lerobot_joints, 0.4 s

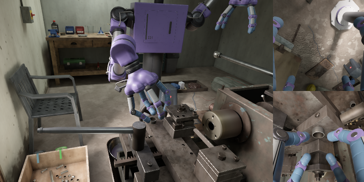R joints 35 5 92 81 -133 -38, 699 -169 242, 31 45 -84, -23 89 39, 62, tips 0 -41 179, 41 0 179, 0 41 179, -41 0 179. L joints 24 138 127 -70 103 -98, 329 364 527, 0 0 -100, 0 -100 0, 195, tips 0 110 179, 110 0 179, 0 -110 179, -110 0 179. Camera 1248 -357 602, -89 17 -43, 17 98 4
{"right_j1.pos": 34.9, "right_j2.pos": 4.5, "right_j3.pos": 92.4, "right_j4.pos": 81.2, "right_j5.pos": -132.7, "right_j6.pos": -37.9, "right_grip.pos": 32, "right_thumb_x.pos": 0.0, "right_thumb_y.pos": -40.8, "right_thumb_z.pos": 178.9, "right_index_x.pos": 40.8, "right_index_y.pos": 0.0, "right_index_z.pos": 178.7, "right_middle_x.pos": 0.0, "right_middle_y.pos": 40.7, "right_middle_z.pos": 178.9, "right_ring_x.pos": -40.6, "right_ring_y.pos": 0.0, "right_ring_z.pos": 178.9, "left_j1.pos": 24.1, "left_j2.pos": 137.9, "left_j3.pos": 127.5, "left_j4.pos": -69.9, "left_j5.pos": 102.6, "left_j6.pos": -97.8, "left_grip.pos": 100, "left_thumb_x.pos": 0.0, "left_thumb_y.pos": 109.8, "left_thumb_z.pos": 178.8, "left_index_x.pos": 109.9, "left_index_y.pos": 0.0, "left_index_z.pos": 178.8, "left_middle_x.pos": 0.0, "left_middle_y.pos": -109.9, "left_middle_z.pos": 178.8, "left_ring_x.pos": -109.9, "left_ring_y.pos": 0.0, "left_ring_z.pos": 178.8}

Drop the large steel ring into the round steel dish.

{"right_j1.pos": 33.6, "right_j2.pos": 3.9, "right_j3.pos": 91.9, "right_j4.pos": 78.0, "right_j5.pos": -129.8, "right_j6.pos": -41.1, "right_grip.pos": 22, "right_thumb_x.pos": 0.0, "right_thumb_y.pos": -28.8, "right_thumb_z.pos": 178.9, "right_index_x.pos": 28.8, "right_index_y.pos": 0.0, "right_index_z.pos": 178.7, "right_middle_x.pos": 0.0, "right_middle_y.pos": 28.7, "right_middle_z.pos": 178.9, "right_ring_x.pos": -28.6, "right_ring_y.pos": 0.0, "right_ring_z.pos": 178.9, "left_j1.pos": 24.1, "left_j2.pos": 137.8, "left_j3.pos": 127.4, "left_j4.pos": -69.9, "left_j5.pos": 102.6, "left_j6.pos": -97.8, "left_grip.pos": 100, "left_thumb_x.pos": 0.0, "left_thumb_y.pos": 109.8, "left_thumb_z.pos": 178.8, "left_index_x.pos": 109.9, "left_index_y.pos": 0.0, "left_index_z.pos": 178.8, "left_middle_x.pos": 0.0, "left_middle_y.pos": -109.9, "left_middle_z.pos": 178.8, "left_ring_x.pos": -109.9, "left_ring_y.pos": 0.0, "left_ring_z.pos": 178.8}
